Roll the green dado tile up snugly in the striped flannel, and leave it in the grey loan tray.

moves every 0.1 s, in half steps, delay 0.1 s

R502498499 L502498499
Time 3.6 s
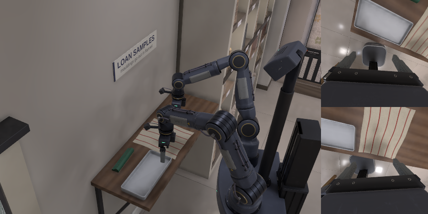C536 R524788623500600500518500598110e596697621 L509785549500600500518500598110e558698496

B501500495
B503499483
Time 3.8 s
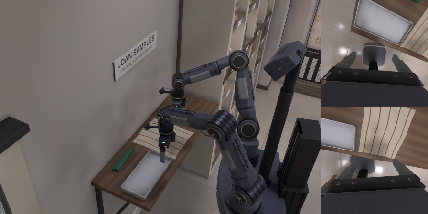C536 R524788623500600500518500598110e596697621 L509785550500600500518500598110e558698496

B506498467
B509498451
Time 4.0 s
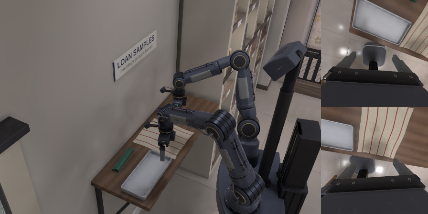C536 R526788626500600500521500598110e597697621 L508785553500600500521500598110e557698498

B512497438
B513496432
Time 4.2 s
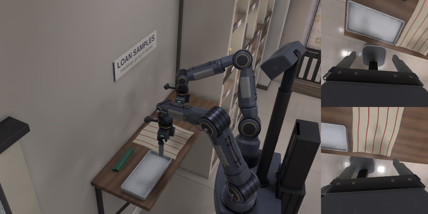C536 R532788634500600500529500596110e601697623 L508785563500600500529500596110e553698503

B513496430
B512497432
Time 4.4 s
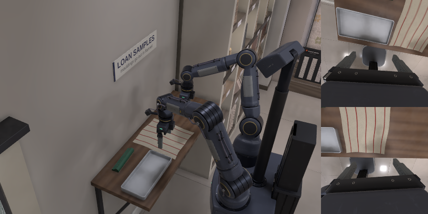C536 R539789644500600500538500592110e607697626 L508785575500600500538500592110e547698511

B511497437
B509497449
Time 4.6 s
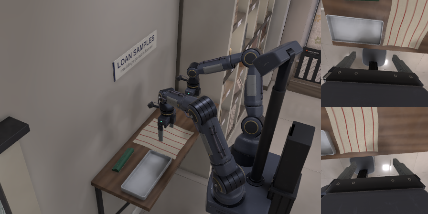C536 R548788652500600500547500588110e614697628 L511785587500600500547500588110e543698519

B507498464
B504499482
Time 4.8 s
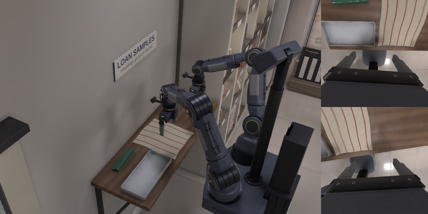C536 R555788658500600500553500585110e619697629 L513785595500600500553500585110e540698526

hold
hold
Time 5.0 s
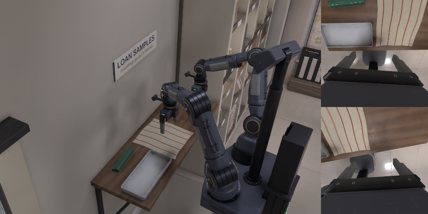C536 R556788659500600500555500584110e621697629 L513785598500600500555500584110e539698529

hold
L501500497
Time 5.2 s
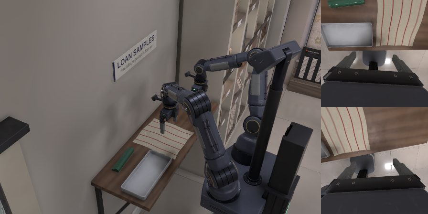C536 R557788659500600500555500584110e622697629 L513785598500600500555500584110e539698529

hold
hold
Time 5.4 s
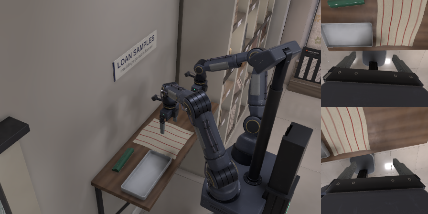C536 R556788659500600500555500584110e621697629 L513785598500600500555500584110e539698529

R502508499500500500460 L477506493500510500460
R502518499500500500460 L450516488499522503460
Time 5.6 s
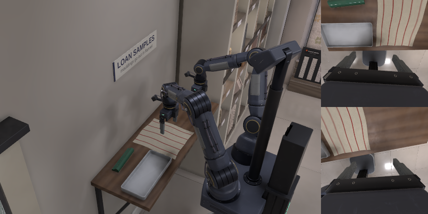C536 R556789659500600500555500584110e621697629 L513785597500600500555500583110e539698529

R502530499500498500460 L428526486499536506460
R503534498500498500460 L422528484499546506500
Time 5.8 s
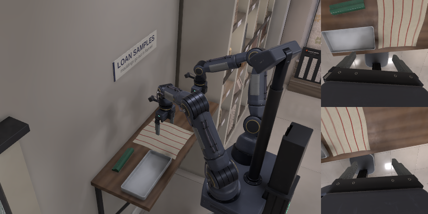C536 R556791659500600500555500584096e621698630 L507787596499600500563501578110e536699529

R503540498500498500460 L420530484499554506460
R503538498500498500460 L426528487499554506473
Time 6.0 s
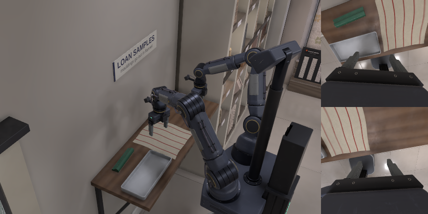C536 R557795659500600499554500584070e619698631 L498791595497600499576503565084e532701530

R504538500500496500464 L429530487500556507500
R504538500 L433528487500556507500
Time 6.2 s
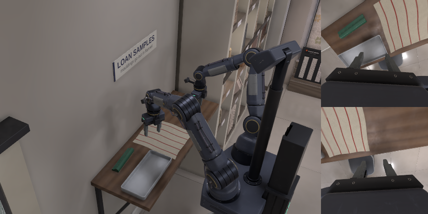C536 R557799659500600499553500585044e618699632 L490794594495600499587505548064e528703530

R502538499501498502500 L436530488499556506500
R502538499501496502500 L434532489497556507500
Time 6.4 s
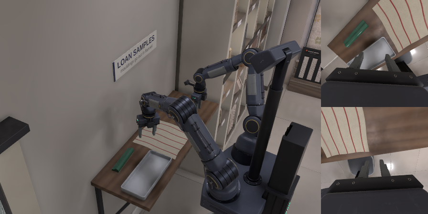C536 R557804659500600499552500585030e616700633 L483797592493600500595507529064e524706530

R502538499 L434536489500556507500
R503538501500498500500 L434538489500556507500
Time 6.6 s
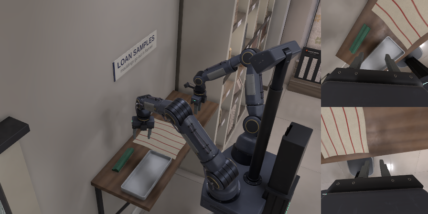C536 R557808659500600500551500586030e615701635 L476801591491600501599509510064e520709530

R502538499500498500500 L433544490500554507500
R502538499502496499500 L429554492499552506500
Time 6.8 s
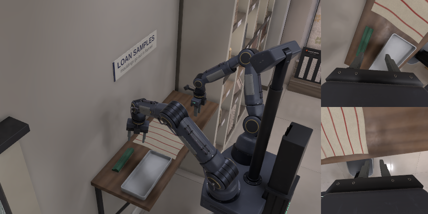C536 R557812660500600500550500586030e613702636 L469805590489599503599511490064e516712530

R501538497 L429566492499542506500
R501536497500498500500 L430578494500532504500
